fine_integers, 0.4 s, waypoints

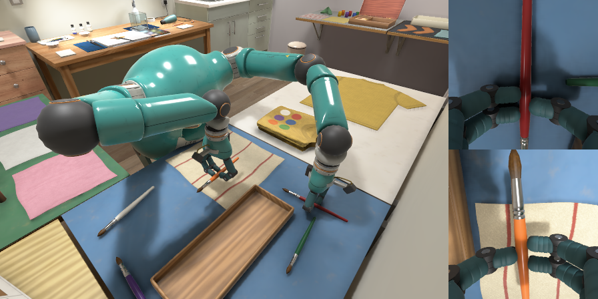R 377 -134 61, 1 0 -100, -100 -7 -1, 8, tips 0 -14 129, 12 11 130, -12 11 130. L 616 13 -1, 0 0 -100, 9 -100 0, 7, tips 0 14 129, 12 -10 130, -12 -10 130. Base. Camera 751 -491 576, -54 56 -63, 72 69 -1
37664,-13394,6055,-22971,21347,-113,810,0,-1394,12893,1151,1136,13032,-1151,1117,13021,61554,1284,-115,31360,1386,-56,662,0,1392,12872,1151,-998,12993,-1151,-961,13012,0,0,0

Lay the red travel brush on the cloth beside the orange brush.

36835,-4314,4364,-21975,22271,62,0,0,-1028,12700,1151,936,12895,-1152,866,12913,61556,1286,-201,31353,1385,-62,0,0,1092,12680,1152,-806,12911,-1151,-677,12901,7,2,0
